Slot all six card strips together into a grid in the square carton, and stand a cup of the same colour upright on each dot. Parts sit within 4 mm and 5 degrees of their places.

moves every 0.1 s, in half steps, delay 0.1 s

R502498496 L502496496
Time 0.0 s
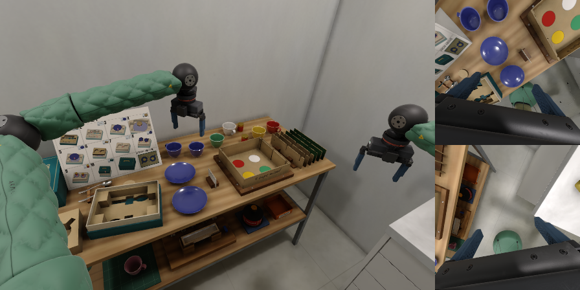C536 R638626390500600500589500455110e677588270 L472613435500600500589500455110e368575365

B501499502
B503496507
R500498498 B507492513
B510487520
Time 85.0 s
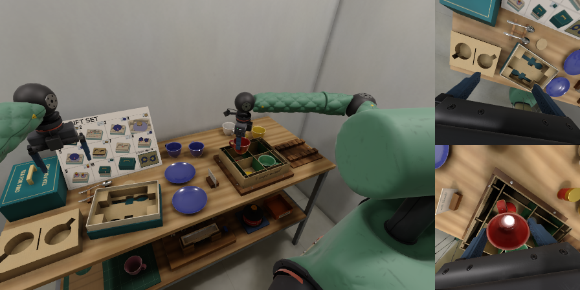C536 R530652469500600500532500595083e657598464 L382613383500600500586500552110e386575258

R504558498
R504554500
R504548498
R502534498
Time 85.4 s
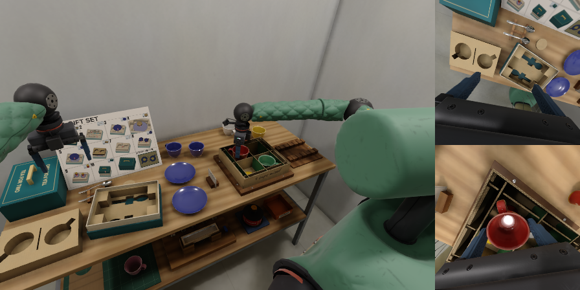C536 R530665469500600500530500596083e657603465 L382613384500600500586500551110e386575258

R502520498e488510503
R502508500e488504503
Re490500503
hold
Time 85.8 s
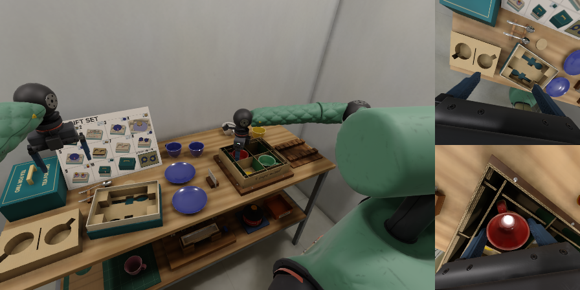C536 R530671469500600500530500596083e656605465 L382613384500600500586500551110e386575258

hold
hold
hold
hold
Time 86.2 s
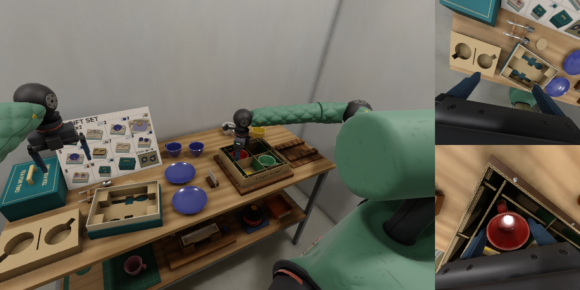C536 R530671469500600500530500596083e656605465 L382613384500600500586500551110e386576258

R504498500
hold
R504496498
hold
hold
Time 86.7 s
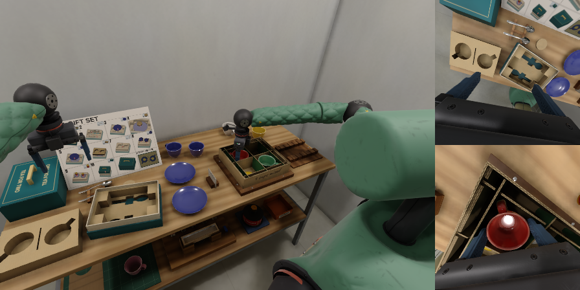C536 R530671469500600500530500596083e657605465 L382613384500600500586500551110e386576258

R502498500500500500510
R502498500500500500507
hold
hold
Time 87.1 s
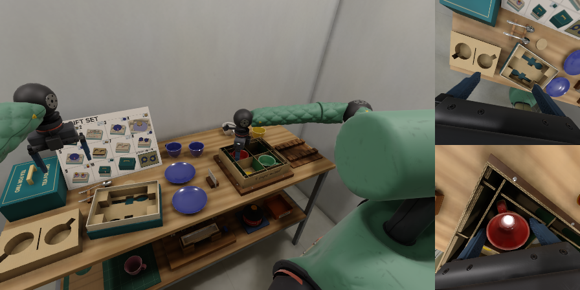C536 R530671469500600500530500596090e657605465 L382613384500600500586500551110e386576258

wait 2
R502486498
R502464498
R501440510500502500500
R499422528500508500500
